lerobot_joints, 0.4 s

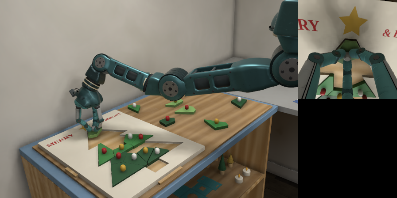R joints -26 69 39 27 -79 138, 632 327 49, -1 -1 -100, -34 -94 1, 10, tips 0 -13 152, 11 7 152, -12 7 152. Torso joints 483. Base. Camera -279 785 566, 72 -58 -39, -64 -76 -6
{"j1.pos": -26.3, "j2.pos": 69.3, "j3.pos": 39.5, "j4.pos": 26.9, "j5.pos": -79.4, "j6.pos": 138.0, "grip.pos": 7, "thumb_x.pos": 0.0, "thumb_y.pos": -13.1, "thumb_z.pos": 151.9, "index_x.pos": 11.4, "index_y.pos": 6.6, "index_z.pos": 152.1, "middle_x.pos": -12.3, "middle_y.pos": 7.1, "middle_z.pos": 151.8, "t1.pos": 483.2, "forward.pos": 0.0, "left.pos": 0.0, "turn_left.pos": 0.0}

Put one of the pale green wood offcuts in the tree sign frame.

{"j1.pos": -26.2, "j2.pos": 69.9, "j3.pos": 36.5, "j4.pos": 27.2, "j5.pos": -77.3, "j6.pos": 136.8, "grip.pos": 0, "thumb_x.pos": 0.0, "thumb_y.pos": -1.3, "thumb_z.pos": 145.7, "index_x.pos": -4.6, "index_y.pos": -1.4, "index_z.pos": 143.1, "middle_x.pos": 1.7, "middle_y.pos": -2.9, "middle_z.pos": 143.6, "t1.pos": 483.2, "forward.pos": 0.0, "left.pos": 0.0, "turn_left.pos": 0.0}
